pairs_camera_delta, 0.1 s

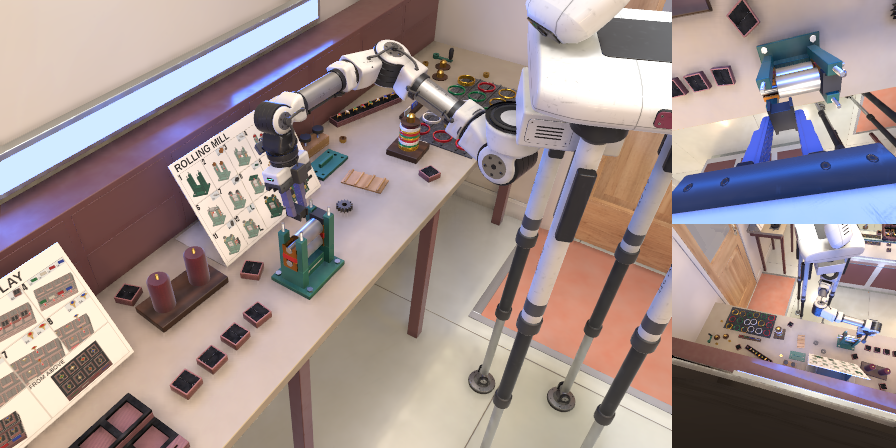R -90 -40 1359, 18 81 56, 55 -55 62, 30. Base. Camera 1110, 0 -75 -66

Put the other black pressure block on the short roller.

position x=-16 y=+15 z=-7 rotation rx=+0.0 ry=+0.8 rz=+0.9 grip=-30 | base forward=+0 left=+0 turn_left=+0.0
